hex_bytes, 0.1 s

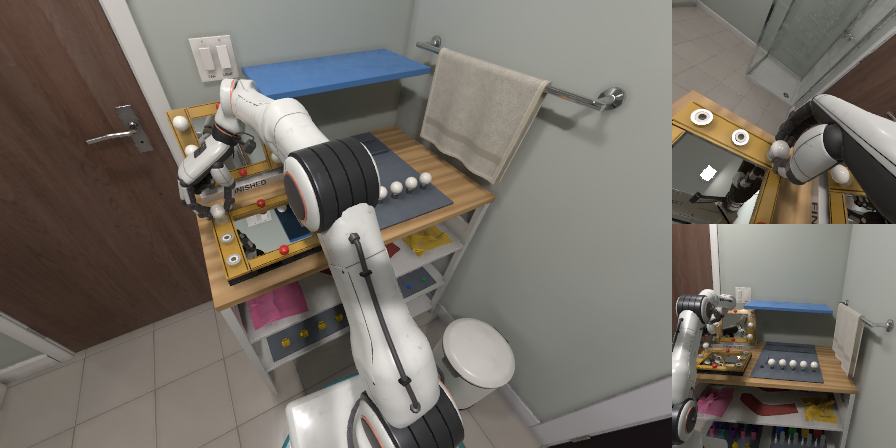R -324 497 556, 1 100 -1, -92 1 -40, 29, tips 21 41 176, 33 92 177, 8 91 177, -14 57 89, -30 56 80. Base. Head -20 45. Camera 584, 0 71 71, 100 0 0

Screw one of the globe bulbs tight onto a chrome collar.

7FE7FF7FC8027F49E9E558008008008008008008008008008008007F28078057F4800800800800800
